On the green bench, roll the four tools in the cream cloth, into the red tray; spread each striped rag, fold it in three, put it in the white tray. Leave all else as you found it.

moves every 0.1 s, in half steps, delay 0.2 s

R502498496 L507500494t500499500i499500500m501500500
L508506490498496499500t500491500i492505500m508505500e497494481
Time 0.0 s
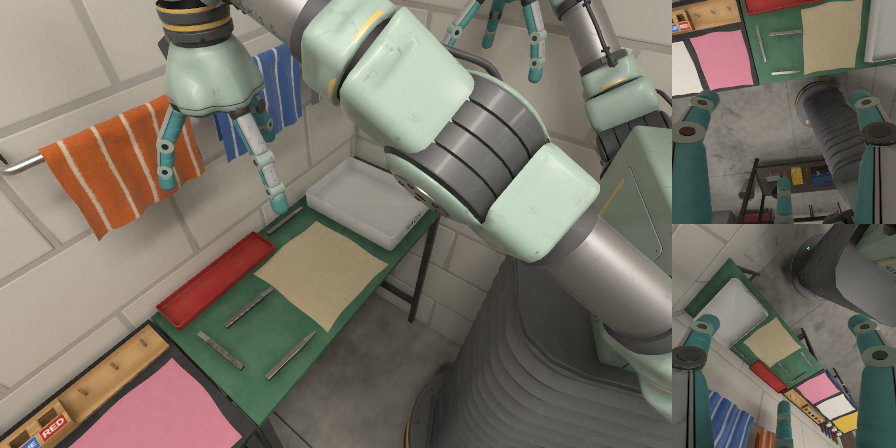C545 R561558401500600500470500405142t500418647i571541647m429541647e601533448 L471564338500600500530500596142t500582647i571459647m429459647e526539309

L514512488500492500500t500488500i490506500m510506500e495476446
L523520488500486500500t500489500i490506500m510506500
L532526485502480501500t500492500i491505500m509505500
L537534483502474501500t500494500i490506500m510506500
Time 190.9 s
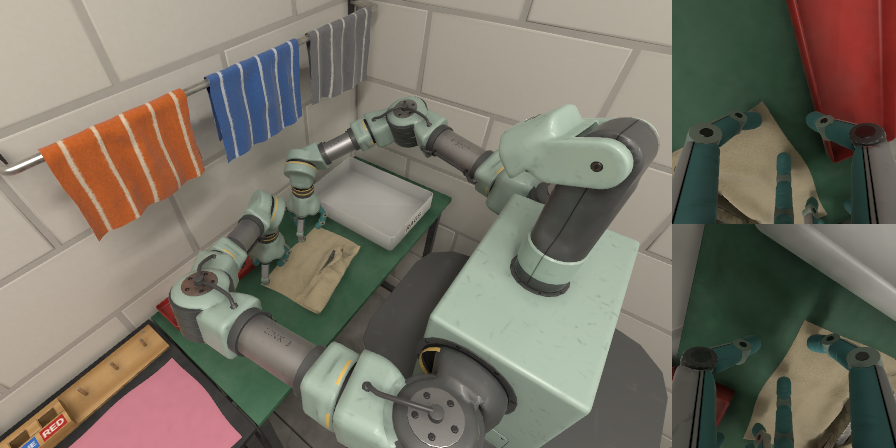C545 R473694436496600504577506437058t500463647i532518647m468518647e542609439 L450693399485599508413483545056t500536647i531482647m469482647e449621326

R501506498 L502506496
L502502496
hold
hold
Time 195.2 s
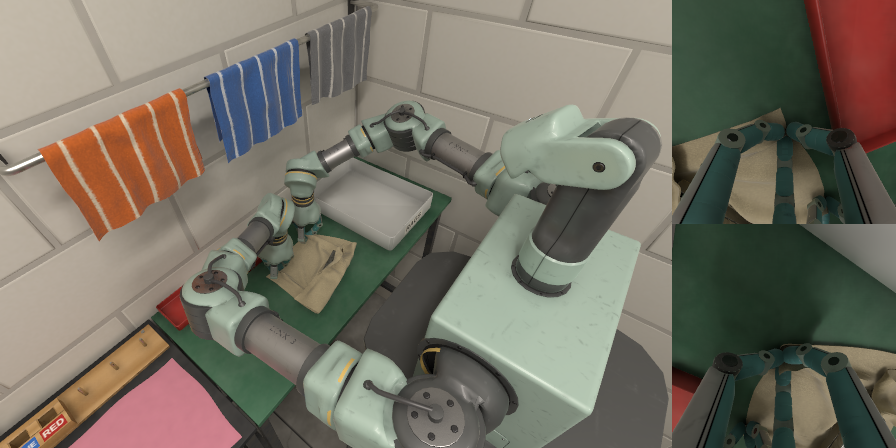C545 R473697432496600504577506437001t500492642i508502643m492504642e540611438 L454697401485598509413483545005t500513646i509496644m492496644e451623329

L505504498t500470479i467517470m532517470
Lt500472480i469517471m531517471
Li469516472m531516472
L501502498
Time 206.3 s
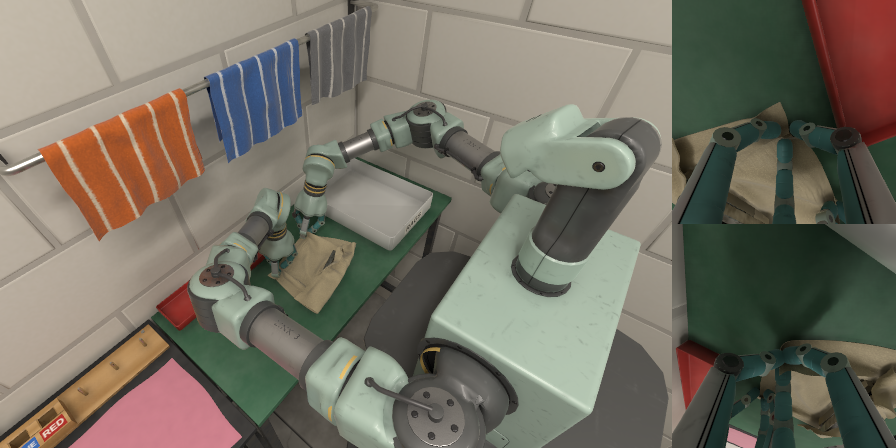C545 R473693431476596487575510435000t500493642i508501643m492504642e554614446 L457697403492600505415491552011t500516646i511495643m489495644e453623332

Lt500489495i489505495m511505495
L502504496
L502504494t500491496i490505495m510505495
L504504495t500489495i488506493m513507493
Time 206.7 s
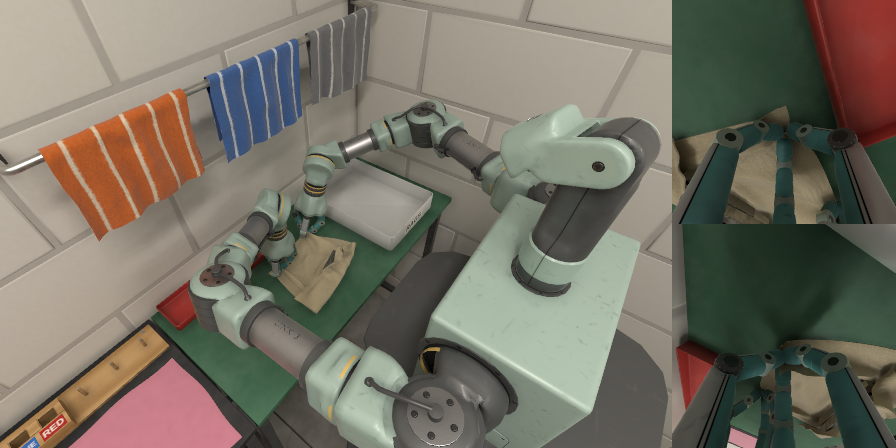C545 R473693431476596486575510435000t500493642i508501643m492504642e554614446 L457697403492600505415491552004t500512644i509496643m492496643e453623332

Lt500486492i484508489m517509489
L503506497t500476485i474514479m527515478
L505506498t500474482i471516475m529516474
Li470516474m530516473
L506506496
hold
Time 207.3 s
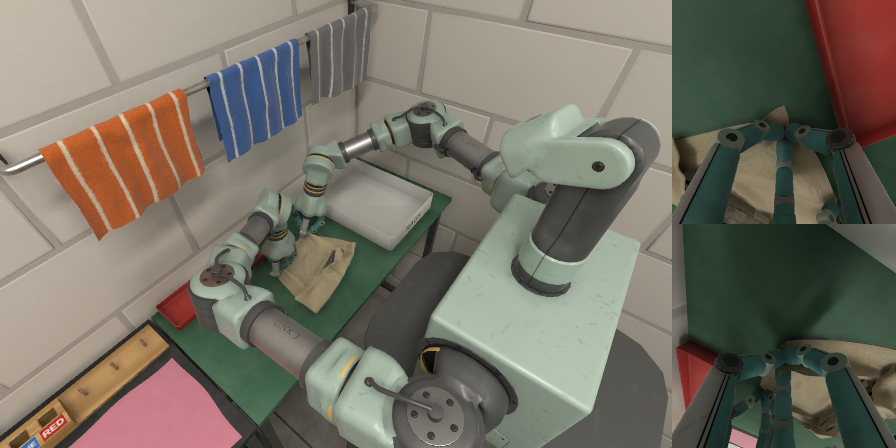C545 R473693431476596487575510435000t500493642i508501643m492504642e554614446 L457697403492600505415491552003t500510644i509496642m493496643e453623332

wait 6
L502496496
L504494495
L503490497
L503486497
L502484496
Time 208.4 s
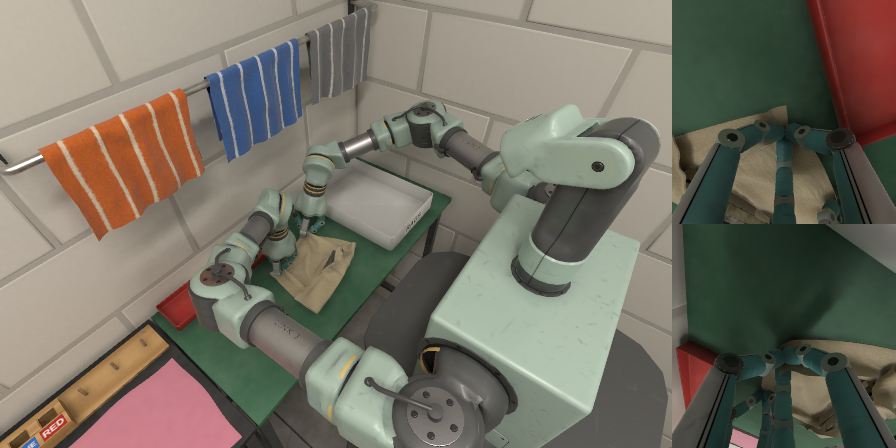C545 R473693431476596486575510435000t500493642i508501643m492504642e554614446 L458697403492600505415491552002t500510644i509496643m493496643e453623332

L500482496
L499482497
L499482497
L499482497
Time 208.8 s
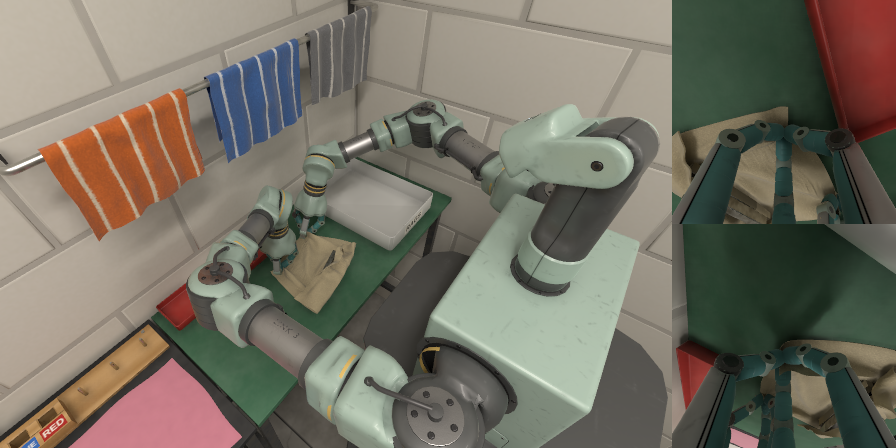C545 R473693431476596487575510435000t500493642i508501643m492504642e554614446 L458695403492600505415491552001t500508643i508496643m493496643e453621331

L497482497
hold
hold
hold
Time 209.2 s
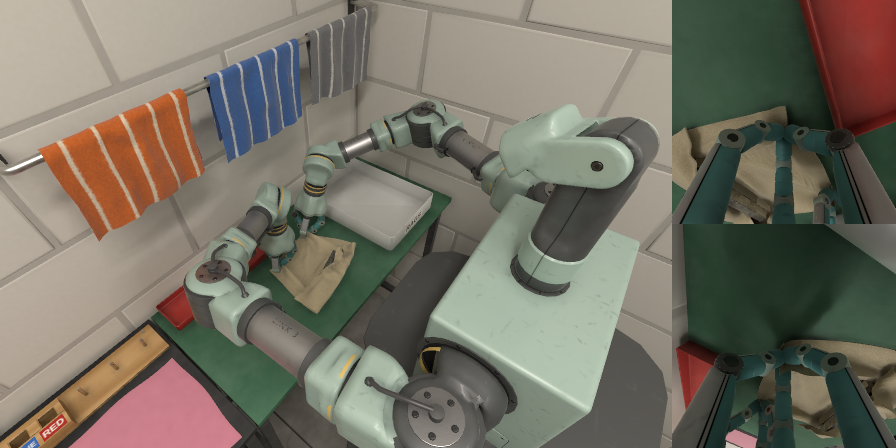C545 R473693431476596487575510435000t500493642i508501643m492504642e554614446 L457692403492600505415491552001t500508643i508496643m493496643e452619331

hold
R499496497 L499496497
R498494499502498501500 L496496500502500501500
R495494502504498500500 L493496501
R494492504506498500500 L490496504503502503500
R491492505509498499500 L488496503502502505500
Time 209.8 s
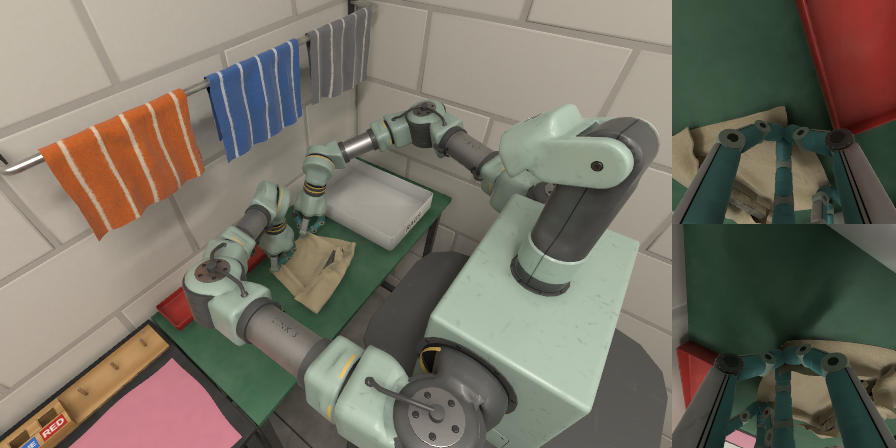C545 R473693431476596487576510435000t500493642i508501643m492504642e554614446 L457692403492600505415491552001t500508643i508496643m493496643e452619331

R491490505509498499500 L485494505502502505500
R489490506509496499500 L484494506502502505500
R489490506508496501500 L484494506503502503500
R489490506508496501500 L484496506505502504500
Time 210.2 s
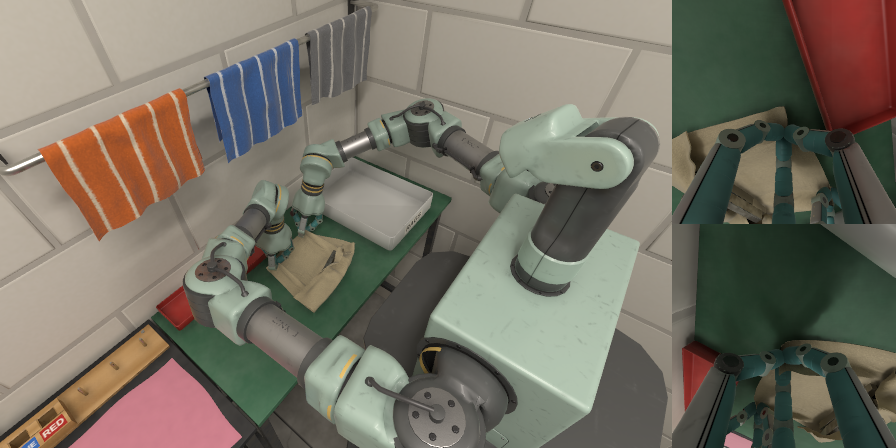C545 R471692433477597491576513437000t500493642i508501643m492504642e552612445 L454691404490599506416488553001t500508643i508496643m493495643e453619332

R491490505506498500500 L485494505503502503500
R494492504507498499500 L488496502503502503500
R497494503 L493496501
R497496501 L496496500501500503500
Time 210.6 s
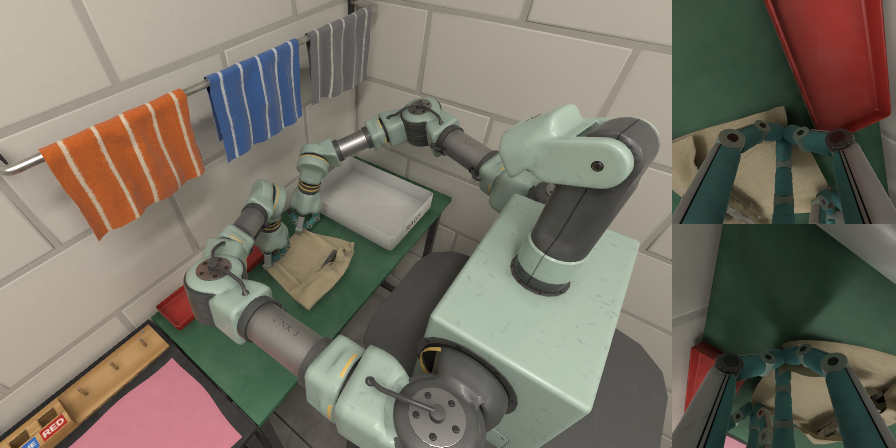C545 R469691434476597494578515439000t500493642i508502643m492504642e550611444 L451691406488599508417486553001t500508643i508496643m493495643e453619332

hold
hold
L502498496
hold
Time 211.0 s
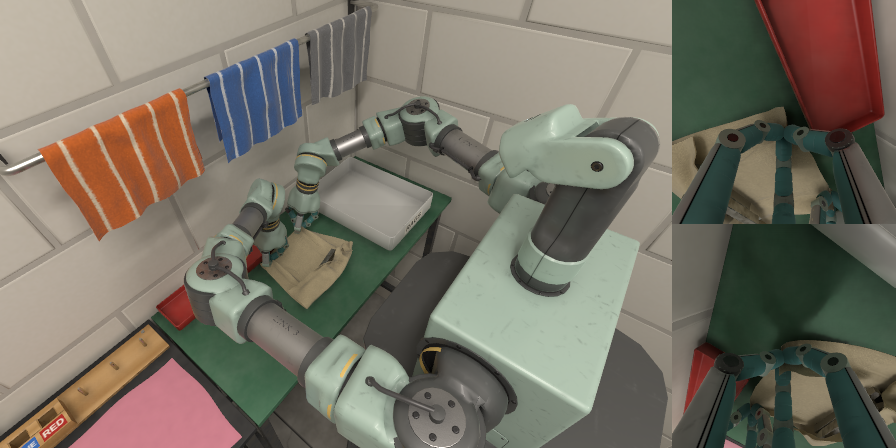C545 R468691435477597496578516440000t500493642i508502643m492504642e549611444 L451691407487599509417484554001t500508643i508496643m493495643e453619332

R502496496
R504490495 L502492494
R507482494 L505484493
R512474492 L509472489
R515466489 L513466486
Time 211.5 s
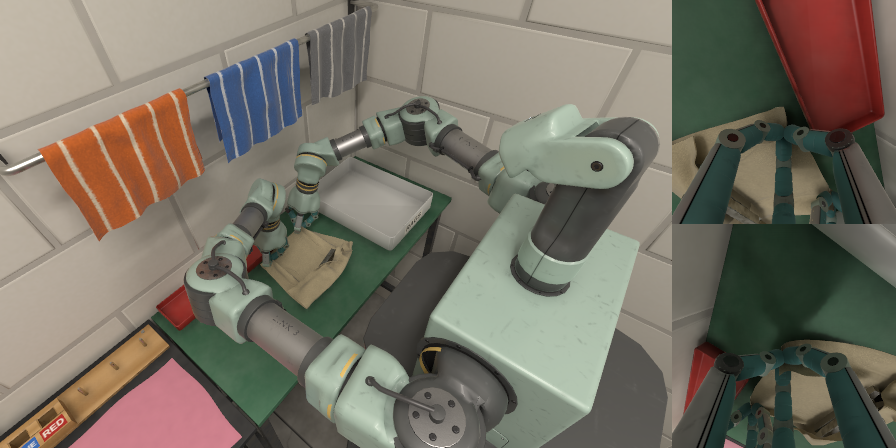C545 R469690434477597496578516440000t500493642i508502643m492504642e550610444 L451690406487599509417484554001t500508643i508496643m493495643e453618332

R519460486 L517460481
R520456483 L521456481
R524454480 L525456478
R527456477 L525456478
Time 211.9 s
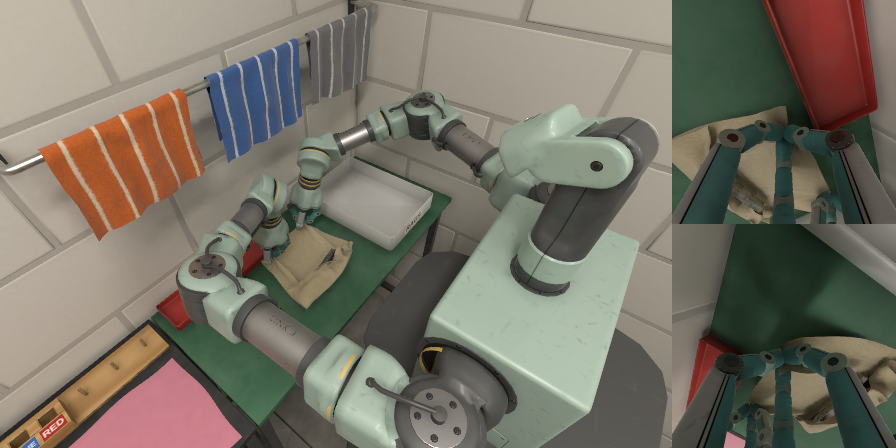C545 R472683432477597496578516440000t500493642i508502643m492504642e552606445 L454683404487599509417484554001t500508643i508496643m493495643e451614330

R529458478 L528458475
R530460476 L528460475
R531462474 L531462474
R533466473 L531466472
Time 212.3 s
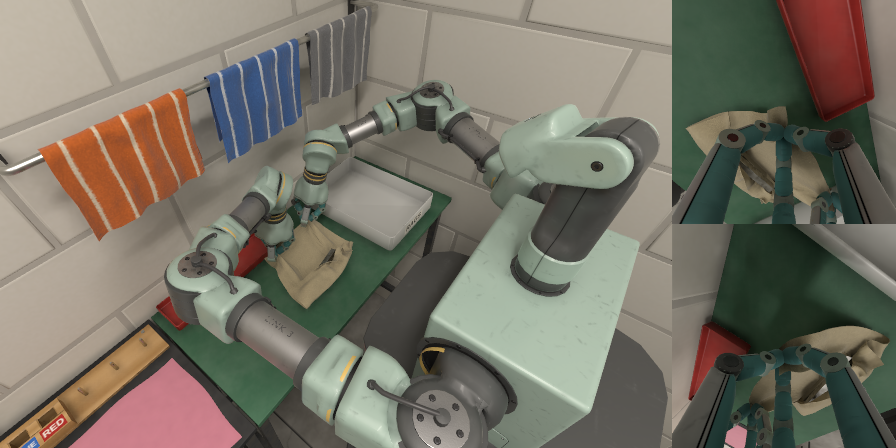C545 R476677429477597496578516440000t500493642i508502643m492504642e556601446 L458677401487599509417484554001t500508643i508496643m493495643e449609327

R536470472 L534470471
R537472470 L535472469
R539474469 L537474468
R539476469 L540476467
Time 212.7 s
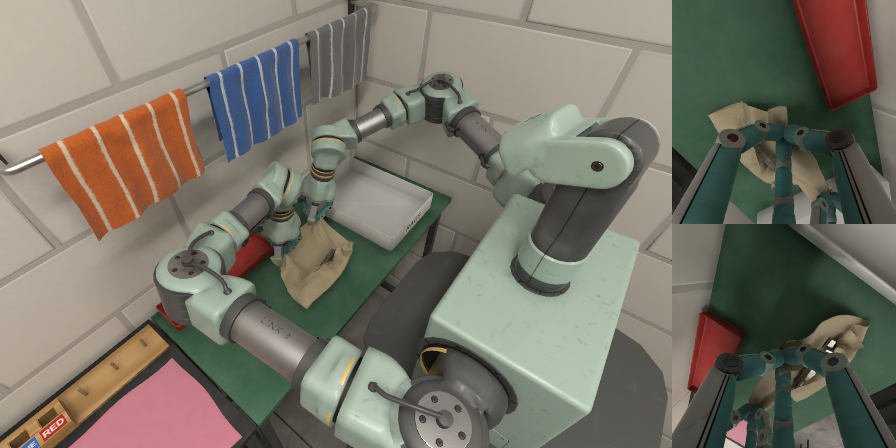C545 R482671424477597496578516440000t500493642i508502643m492504642e561598448 L464671396487599509417484554001t500508643i508496643m493495643e448605325

R540484467499500497500 L541484465499502497500
R540488467498500495500 L540490467499502493500
R540494467496498490500 L538496466499504487500
R540498467495498487500 L539498464499506482500
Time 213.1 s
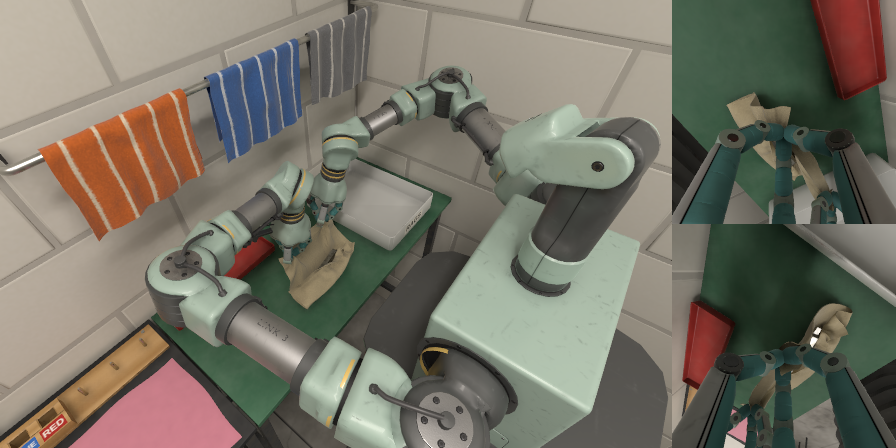C545 R488669419478597495578515440000t500493642i508501643m492504642e565595449 L470669391488599509417485554001t500508643i508496643m493495643e447603323

R540500467494498484500 L539500464500508478500
R541502465494498482500 L539502464499508478500
R540504467494498484500 L538504466500506480500
R538508466497498488500e496496498 L538508466499504487500
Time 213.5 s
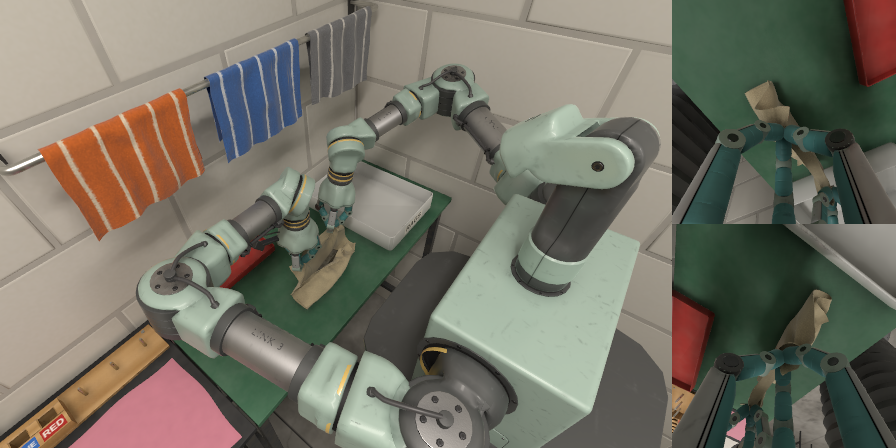C545 R495669414486599492580507440000t500493642i508501643m492504642e565594449 L477669385500600509418495557001t500508643i508496643m493495643e444607318

R537514470 L537512468499504491500
R537518470499498497500 L537520470500502496500
R536526472 L534526471
R535530474 L534530471
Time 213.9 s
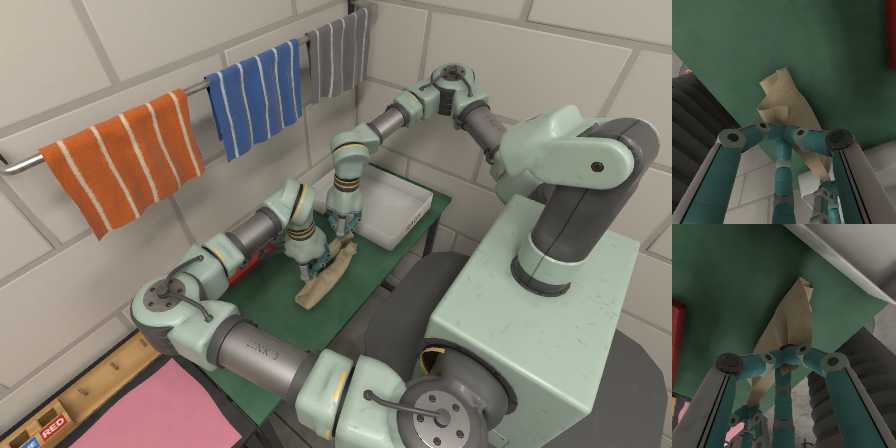C545 R502672409491599490581501441000t500493642i508501643m492504642e565594449 L484672380507599508420500559001t500508643i508497643m493495643e443611316

R532534475 L533534473
R530534476 L530534476
R527536477 L527536477
R526538479 L525536478
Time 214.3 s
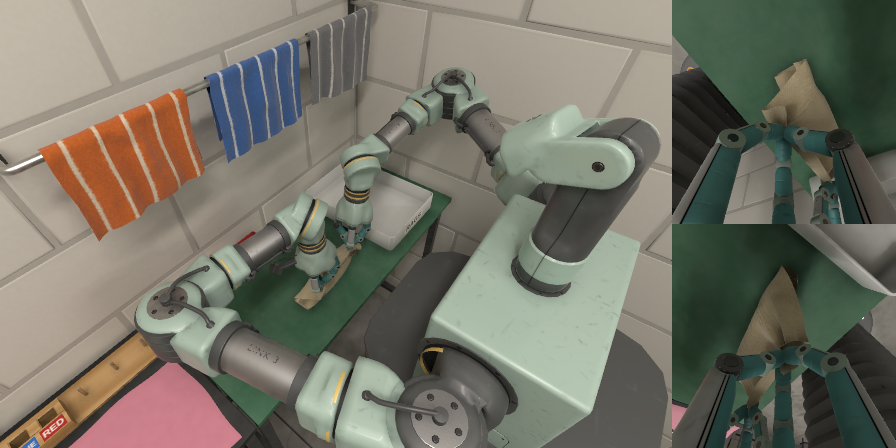C545 R507678405491599490581501441000t500493642i508501643m492504642e567598450 L489678376507599508419500559001t500508643i508497643m493495643e443615315

R523536481 L521538481
R520534483 L520536483
R514528487 L514530487
R511522489 L511522489
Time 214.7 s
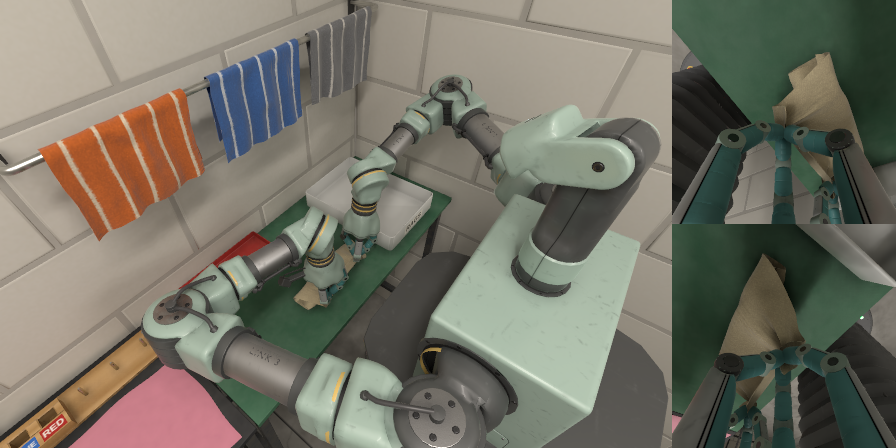C545 R511684402491599490581501441000t500493642i508501643m492504642e567603450 L493685373507599508419500559000t500508643i508497643m494495643e443620315

R507512494
R504504495 L504504495m525518475
hold
Li470516473
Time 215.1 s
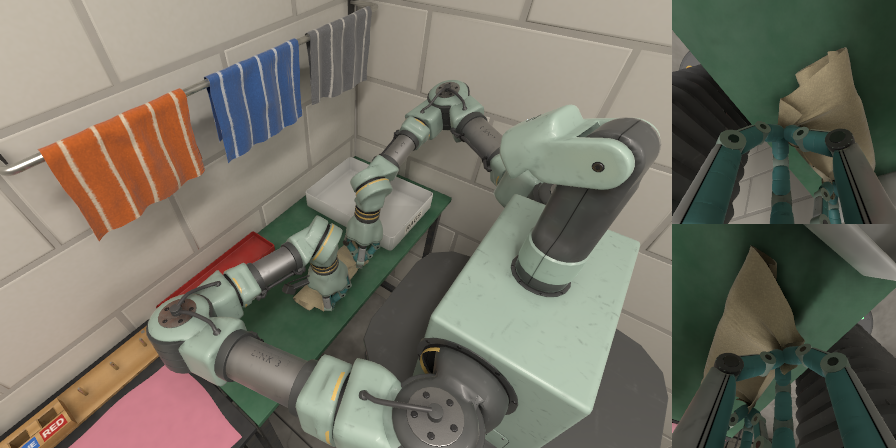C545 R512688400491599490581501441000t500493642i508501643m492504642e567605451 L494688372507599508419501559000t500508642i508497643m499494641e444623315

Lm523518476
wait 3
R503500497 L502498496
R504502495 L504500495
R508506492 L507504494
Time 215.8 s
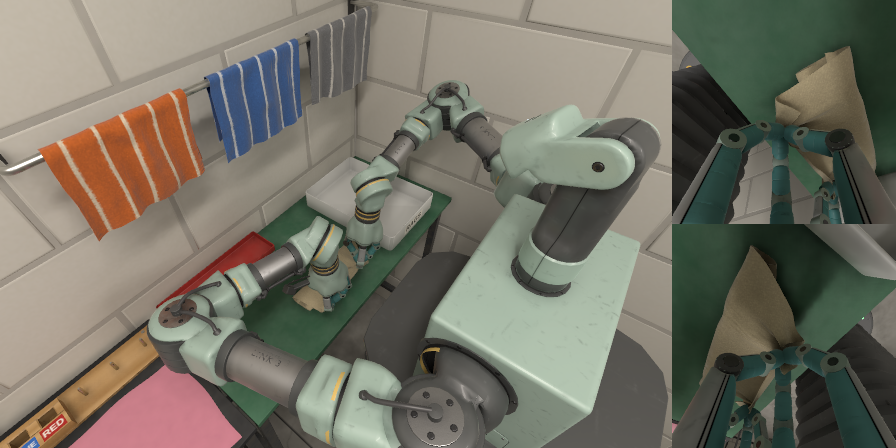C545 R512688400491599489581501441000t500493642i508501643m492504642e566605451 L494688372507599508419501559000t500508642i508497643m499494641e444623315

R510506491 L508508492
R514510488 L508510490
R514510488 L508512490
R514512488 L510512491
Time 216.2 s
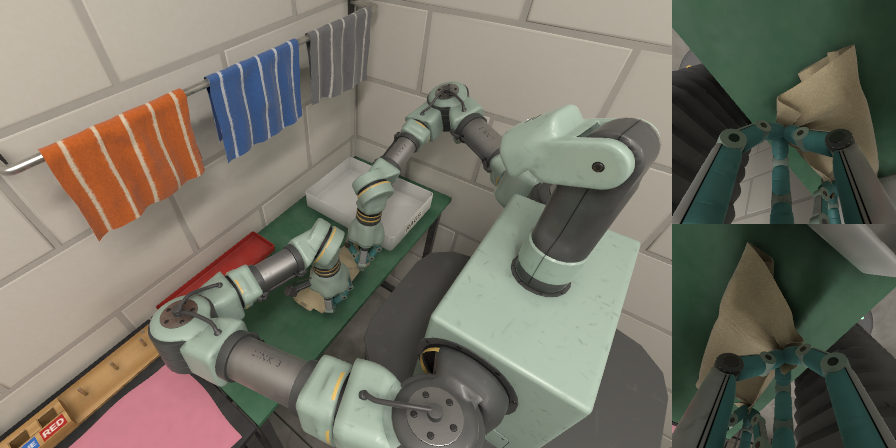C545 R514690399491599489581501441000t500493642i508501643m492504642e567606451 L495690371507599508419501559000t500508642i508497643m499494641e444624315

R513512490 L510514491
R513514490 L510514491
R511516489 L508514492
R510514491 L508512492
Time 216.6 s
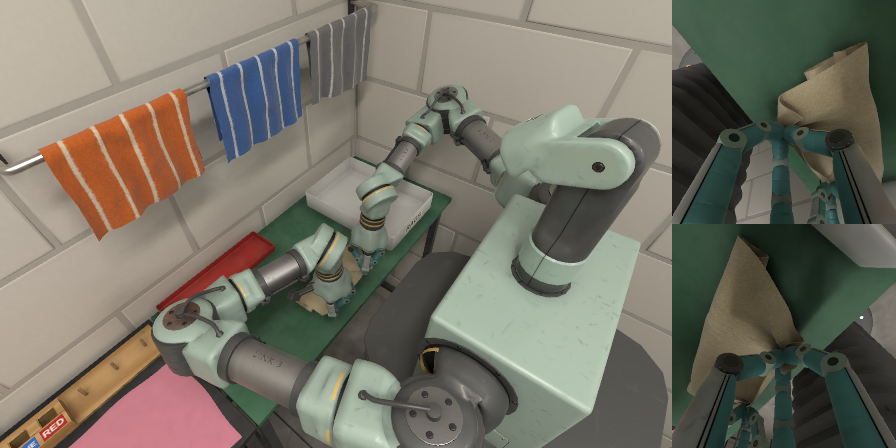C545 R516692398491599490581501441000t500493642i508501643m492504642e567608451 L497692370507599508419500559000t500508642i508497643m499494641e444626315

R508512490e493508497 L506512492
R507510494e494506498 L505510493
R507508494e496506498 L504508495
Re498502499
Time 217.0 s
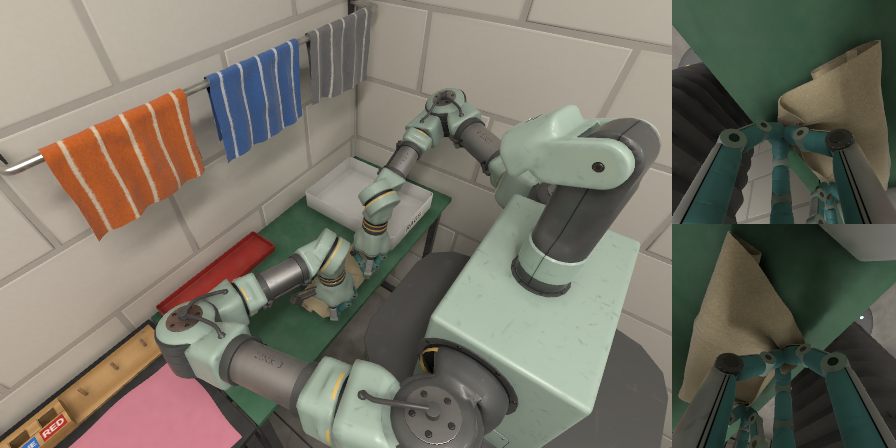C545 R517695397491599490581501441000t500493642i508501643m492504642e566610451 L498695369507599508419501559000t500508642i508497643m499494641e444628315

hold
hold
hold
hold
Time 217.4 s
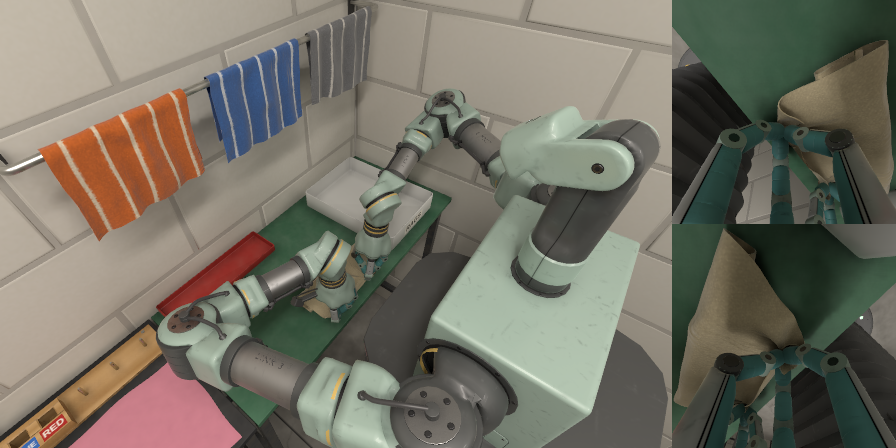C545 R517695397491599489581501441000t500493642i508501643m492504642e566610451 L498695369507599508419501559000t500508642i508497643m499494641e444629315

R502498496i470486474m530484475 Lt500478485i470515473m523517477
R504498495t500512492i479491484m521489485 L502498496t500487491i479510483m514512486
Rt500494500i499503498m501500498 L504498495t500505500i499499497m495501500
R504498495t500481504i514512503m486509503 Lt500518504i514490503m480492505
R504498495t500479505i518514504m483512504 L504498495t500520504i517488503m476490506
R505498493t500482504i518513504m483511504 L504498495t500517504i517489505m478491506
R505498493t500493501i509506502m492505502 L504498495t500507501i508495502m490496502
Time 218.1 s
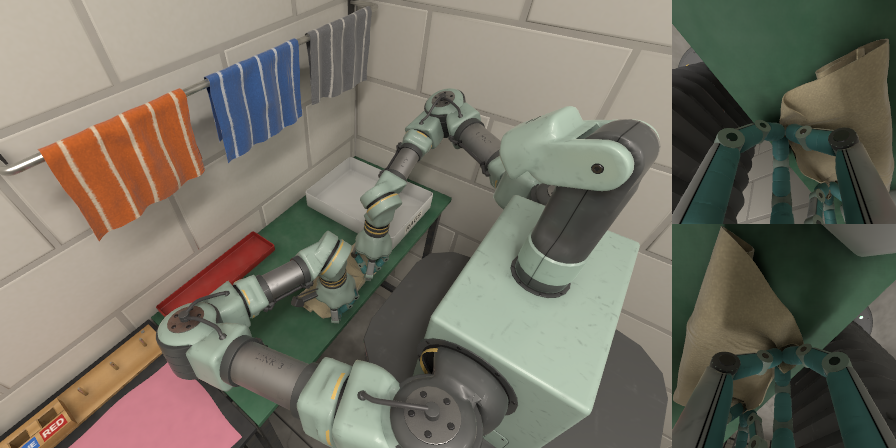C545 R518695396491599490581501441015t500482644i512506643m487507643e566610451 L498695369507599508419501559014t500518644i513494643m490492643e445629315

R505498493t500499500i503502501m498501501 L504498495
R507498494 L504498495t500499500m501500500
Rt500503499i498499499m503498499 L504496495
R506498496t500507498i493496498m508496497 L504496495
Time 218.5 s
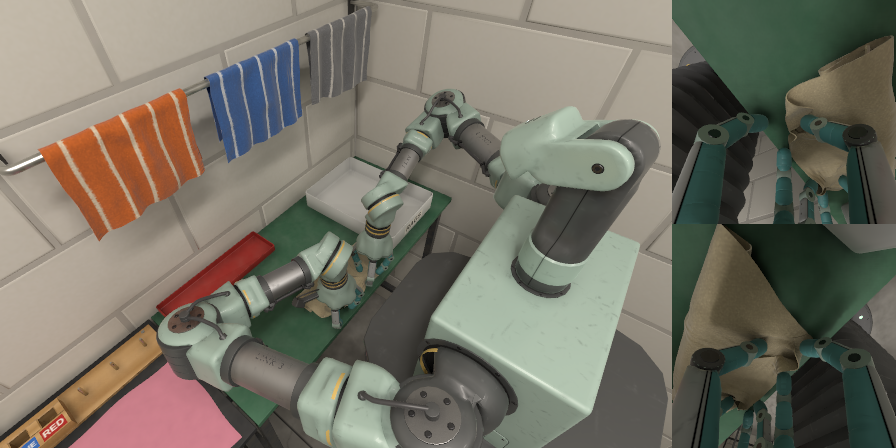C545 R518695395491599490581501441041t500471647i524514646m475514647e566610451 L499695368507599508419500559041t500529646i525486647m475486647e445629315

R505496493t500508497i491495497m509495496 L506496496
R508490492t500505499i494497498m506497498 L507488494
R508482490i498499500m502499500 L509478493
R510478491t500493502i507504503m493504503 L508470492
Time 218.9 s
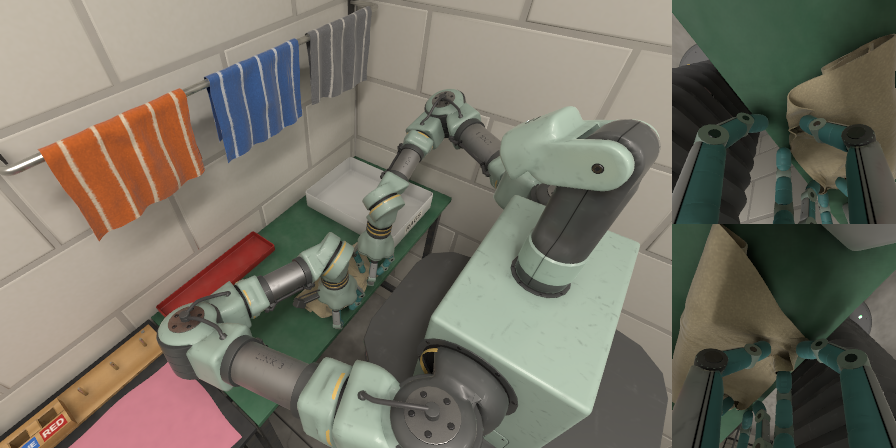C545 R519695395491599489581501441026t500478644i518510644m482510644e566610451 L500695368507599508419501559040t500528647i525486647m476486647e445629316

R508474492t500493502 L507470494499502502500
R507474494 L503472497496502505500
R503474497 L500474500493502506500
R504474502 L498476504491502507500
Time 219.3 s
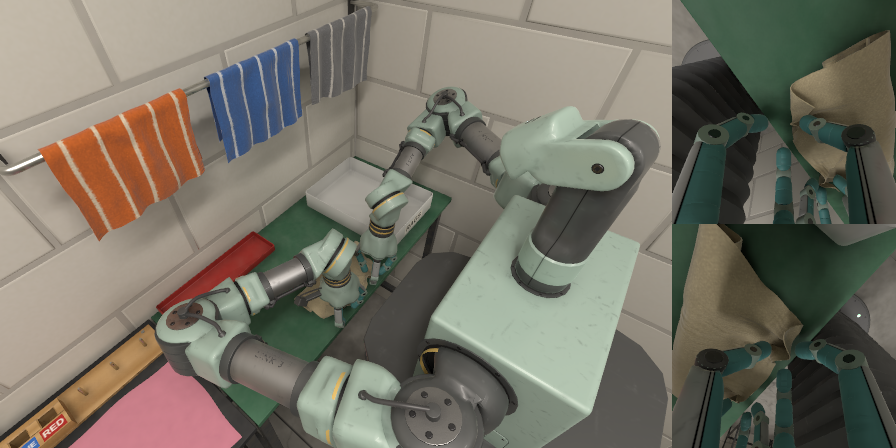C545 R521692394491599490581501441036t500473646i522513646m478513646e567608451 L501691367506599508420500559040t500528647i525486647m476486647e445625317

R503474503 L496478505491504507500
R502474505 L492482508492504508500
R501476507 L490484509493504506500
R500482504
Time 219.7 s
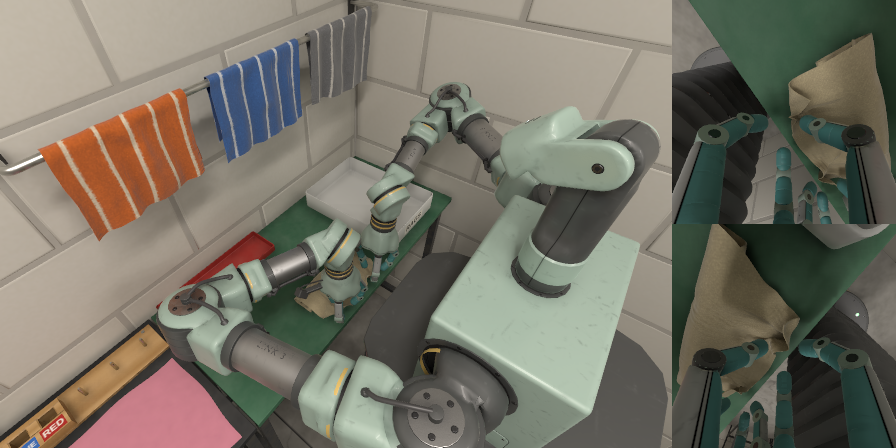C545 R521688394491599490581501441039t500472646i523514647m476514646e569605451 L500687368502600503421500561040t500528647i525486647m476486647e446620321

L497492503
L501496498499500502500
hold
hold
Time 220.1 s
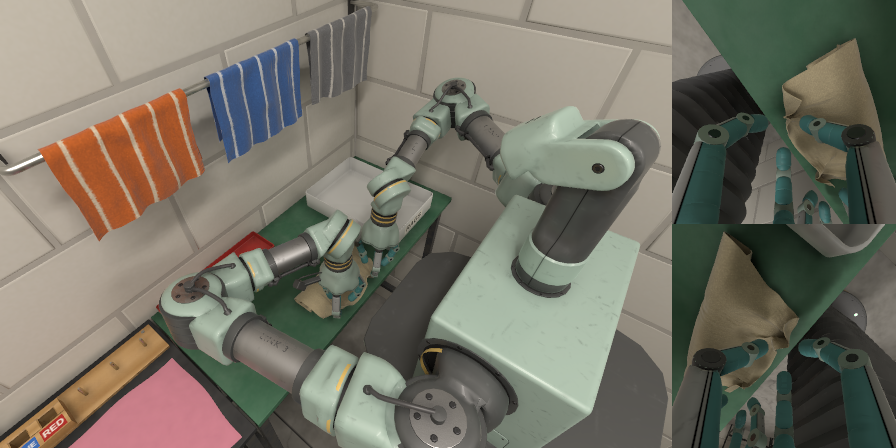C545 R521685395491599489581501441039t500472646i523514647m476514646e570604451 L499686369500600500421500562040t500528647i525486647m476486647e447618323

hold
hold
R501498498
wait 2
R504492502501502498500 L498498506t500508500i507496500m493496500
R508484508503502497500 L496498516t500517500i514492500m485492500
R513474516507504494500 L493496532t500516500i514492500
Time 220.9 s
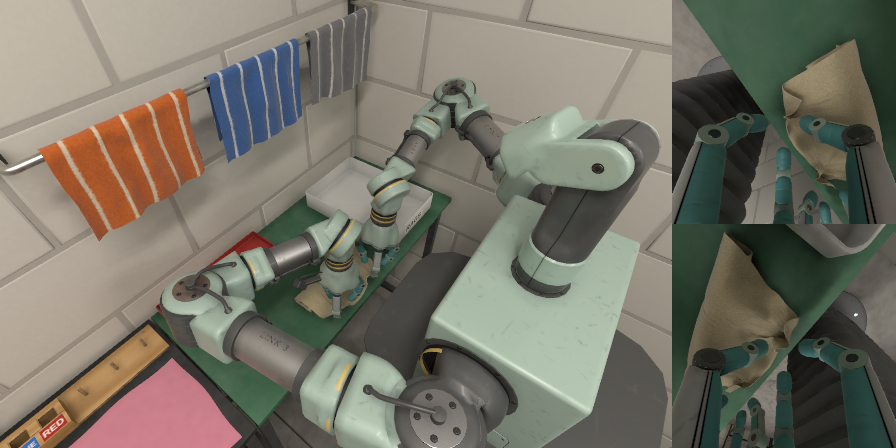C545 R521685396491599489581501441039t500472646i523514647m476514646e570604452 L499685369500600500421500562041t500528647i525486647m476486647e447618323

R518466525510504491500 L491494542
R522460531511504489500 L489494552
R524458536513504490500e517452496 L489494556m498499500
R525456539510504491500 L488494560
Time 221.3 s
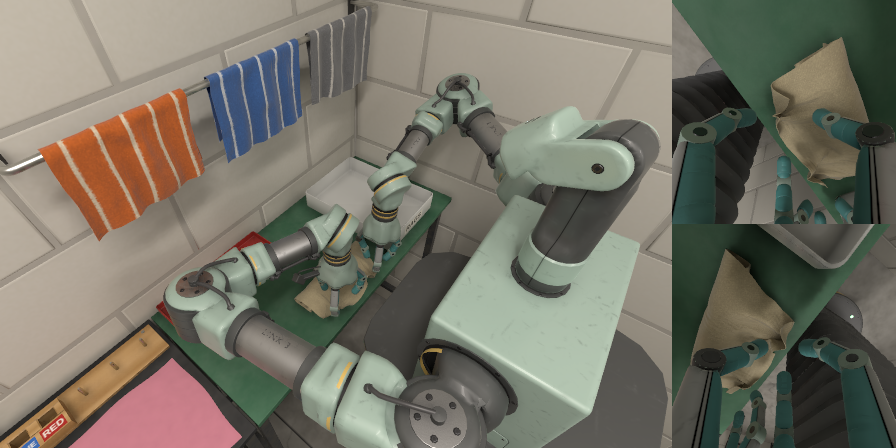C545 R523681399495600494580500439039t500472646i523514647m476514646e572599451 L497685375500600500421500562072t500545647i538478647m462478647e449617326

R527456539509502493500 L487492562
R525458539 L487494557
R522462535 L489494552501500498500
R518470529501500498500 L491494542
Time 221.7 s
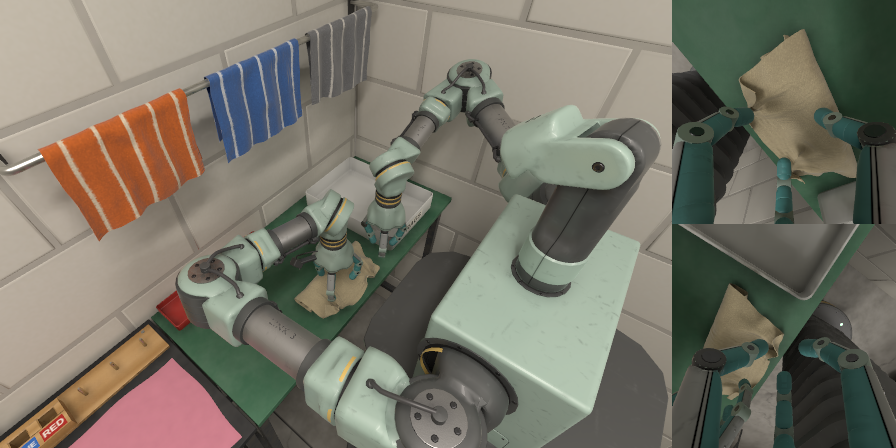C545 R528674406499600499578500438039t500472646i523514647m476514646e578591451 L495685385500600500421500562074t500545647i539478647m461478647e452616332

R513476521 L494494530
R509486510 L496496516
hold
hold
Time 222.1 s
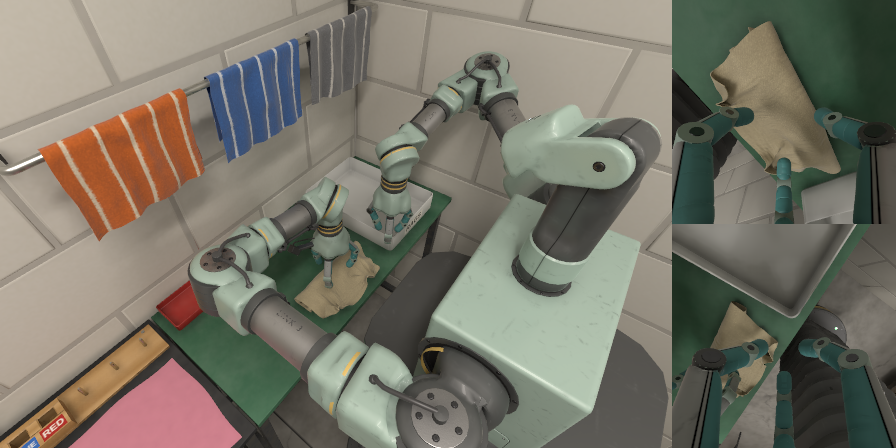C545 R531669412500600500578500438039t500472646i523514647m476514646e585589452 L494684393501600500421501562074t500545647i539478647m461478647e455616335

hold
L501498498t500504500i503498500m497498500
L501502498t500505500i504497500m496497500
L501506498
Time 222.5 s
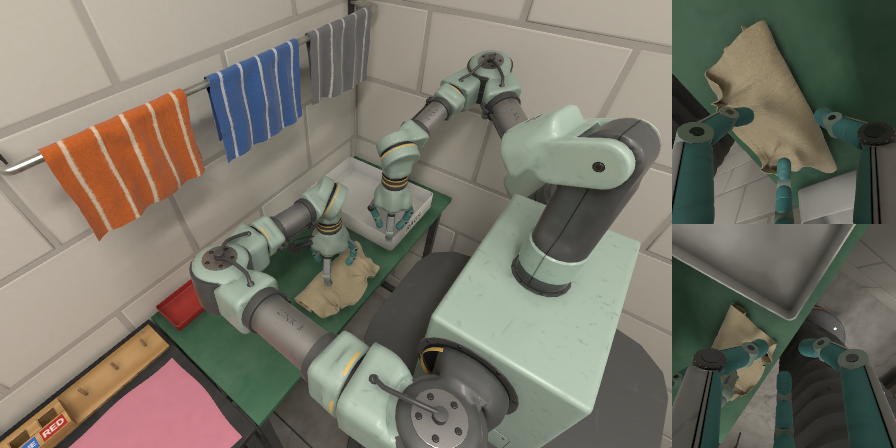C545 R531669412500600500578500438039t500472646i523514647m476514646e585589452 L494684393501600500421500562075t500546647i540477647m460477647e455616335

L502510496
L502510496
L502512496
L502512496499500502500
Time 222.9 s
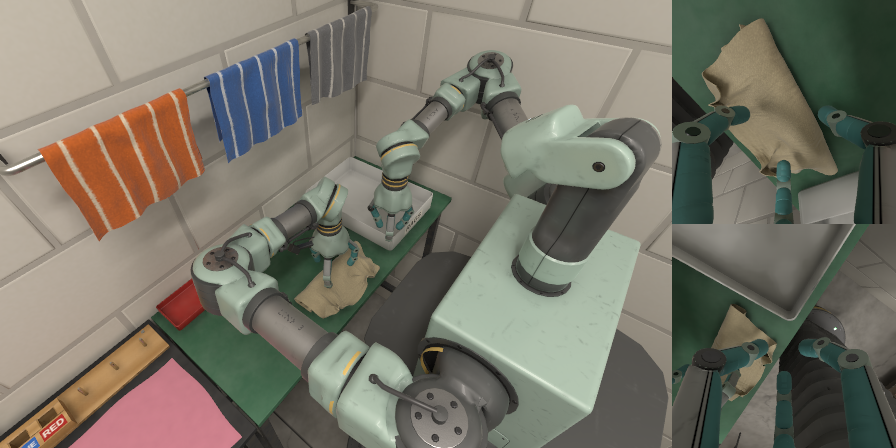C545 R531669412500600500578500438039t500472646i523514647m476514646e585589452 L494686393501600500421500562083t500550647i543475647m457475647e455617335

L502512496
L502512496
L502512496502500501500
L502512496
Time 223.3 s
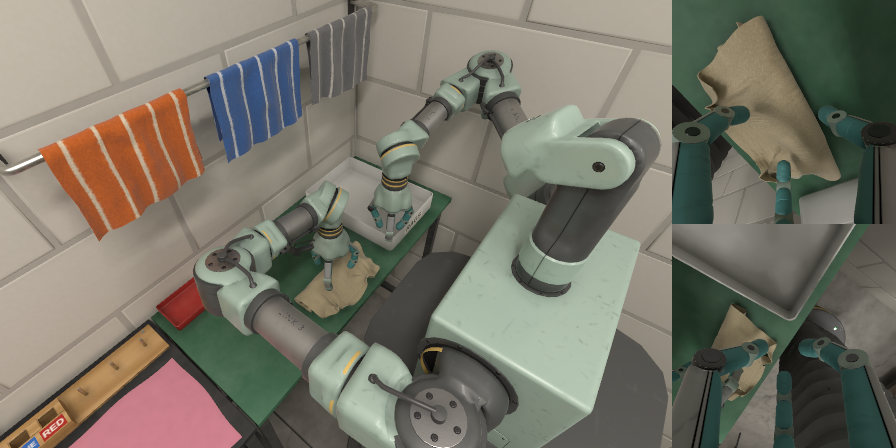C545 R531669412500600500578500438039t500472646i523514647m476514646e585589452 L494688393500600500421500562083t500550647i543475647m457475647e455618336

L500512496
L499512497
L499512497
L501512498
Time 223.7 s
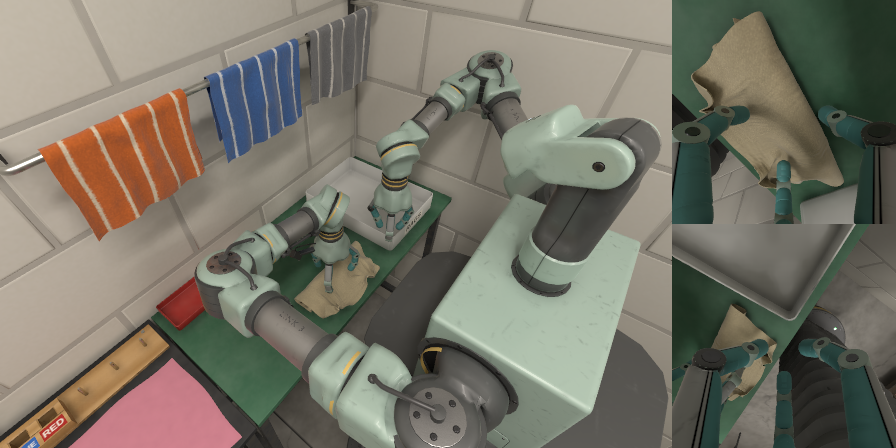C545 R531669412500600500578500438039t500472646i523514647m476514646e585589452 L494691393500600500421500562083t500550647i543475647m457475647e455620335

L502512496
L502512496
L502512496
L501510498
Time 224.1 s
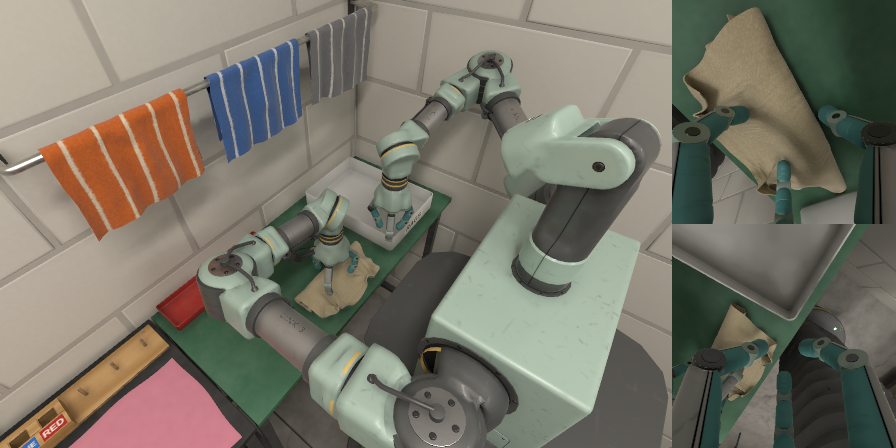C545 R531669412500600500578500438039t500472646i523514647m476514646e585589452 L494693393500600500421500562083t500550647i543475647m457475647e456622335

L501510498
L501506498
L501504498
hold
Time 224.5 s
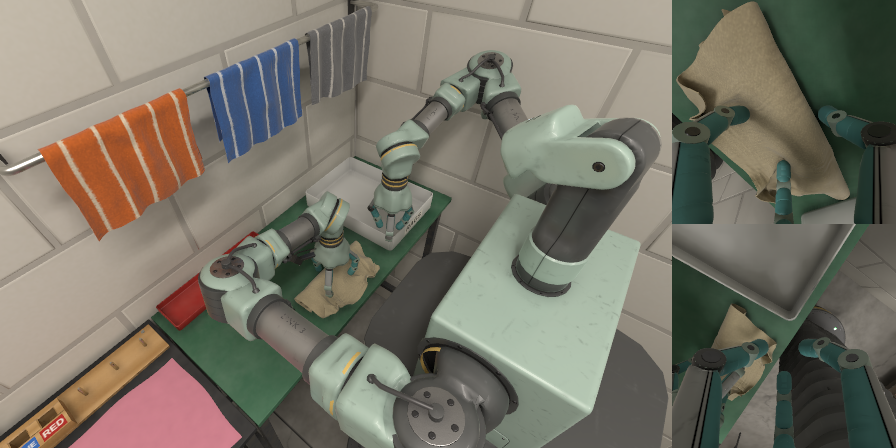C545 R531669412500600500578500438039t500472646i523514647m476514646e585589452 L494696393500600500421500562083t500550647i543475647m457475647e456623335

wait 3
L499498497t500499500i499501500m501501500
L498498499t500495499i493504499m506504499
L496498500t500497500i497502500m503502500
Lt500494499i493504499m507505499
L496496500t500486498i484509497m517510497
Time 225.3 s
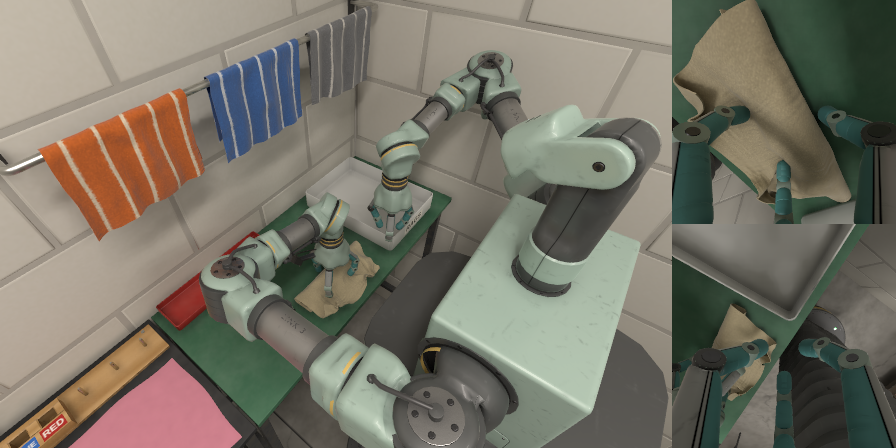C545 R531669412500600500578500438039t500472646i523514647m476514646e585589452 L494696393500600500422500562078t500547646i540477646m459476646e456624336

L496496500t500495500i496502500m504503500
L495496502t500496500i495503500m505504500
L495498502t500486498i487510497m513510497
Lt500478494i476516491m524516491
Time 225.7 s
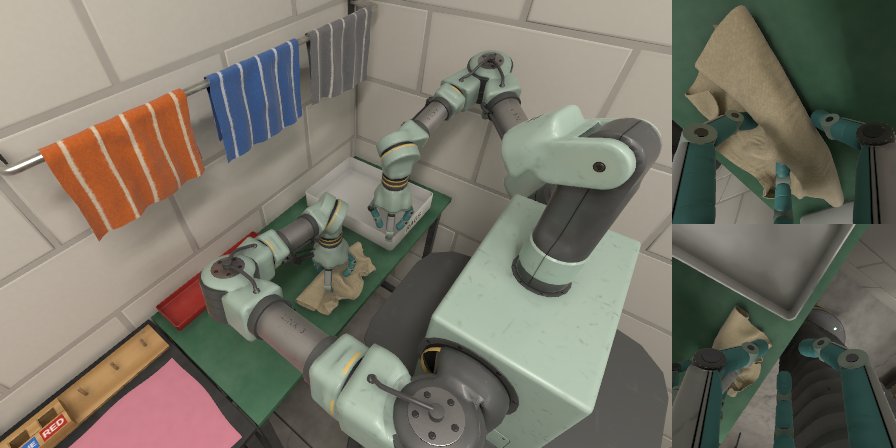C545 R531669412500600500578500438039t500472646i523514647m476514646e585589452 L493696394500600500422500562062t500541646i532480646m468479646e456623336

L496498500t500476493i474517489m526517489
Lt500475492m520517490
L496498500t500475493i489514494m511515494
L496500500t500476494i494513497m506513497
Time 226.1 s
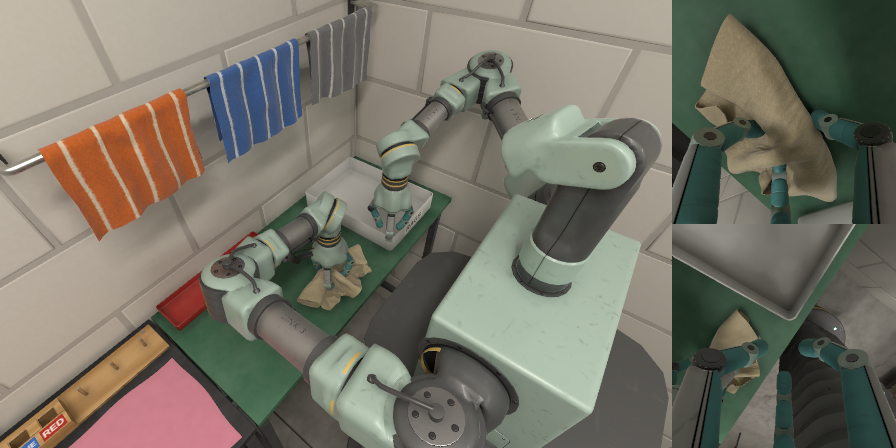C545 R531669412500600500578500438039t500472646i523514647m476514646e585589452 L492696394500600500421499562043t500540646i516482642m484482642e456623336

L496500500t500477494m505511497
L496500500i495512497m505512497
L496502500t500475492i492515494m509515494
L495502502t500472490i488517492m512517492
